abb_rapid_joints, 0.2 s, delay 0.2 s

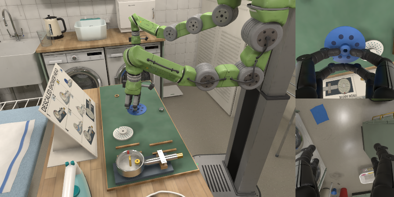R joints 36 67 -13 51 131 133 5, 580 -563 86, 0 0 -100, 0 100 0, 126, tips 18 -74 147, 18 74 147, -18 74 147, -18 -74 147. L joints -3 5 70 39 128 139 32, 586 162 95, 10 -3 -99, 15 99 -1, 17, tips 18 17 131, 18 -16 131, -18 -6 130, -18 6 130. Torso joints 744. Base. Camera 524 994 653, -1 -85 -53, -100 3 -2
T_ROB_R: MoveAbsJ [36.2,66.9,-12.6,50.8,131.1,133.0,4.8], vmax, fine, tool0;
T_ROB_R: g_MoveTo 126.1;
T_ROB_R: Set_thumb [18.4,-73.8,146.7];
T_ROB_R: Set_index [18.4,73.6,146.7];
T_ROB_R: Set_middle [-18.4,73.6,146.7];
T_ROB_R: Set_ring [-18.4,-73.6,146.7];
T_ROB_L: MoveAbsJ [-3.3,4.9,70.0,39.4,128.0,139.1,31.6], vmax, fine, tool0;
T_ROB_L: g_MoveTo 17.0;
T_ROB_L: Set_thumb [18.4,16.9,131.1];
T_ROB_L: Set_index [18.4,-16.1,130.8];
T_ROB_L: Set_middle [-18.4,-5.9,129.6];
T_ROB_L: Set_ring [-18.4,5.7,129.6];
Set_torso [743.7];
Set_base [0.0,0.0,0.0];

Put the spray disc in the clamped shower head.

T_ROB_R: MoveAbsJ [36.2,66.9,-12.6,50.9,131.1,133.0,4.8], vmax, fine, tool0;
T_ROB_L: MoveAbsJ [8.6,8.5,71.0,34.2,129.7,138.9,14.2], vmax, fine, tool0;
T_ROB_L: g_MoveTo 2.5;
T_ROB_L: Set_thumb [18.4,8.1,126.0];
T_ROB_L: Set_index [18.4,-2.6,123.7];
T_ROB_L: Set_middle [-18.4,4.6,123.1];
T_ROB_L: Set_ring [-18.4,-4.8,123.2];
Set_base [0.2,0.0,0.0];
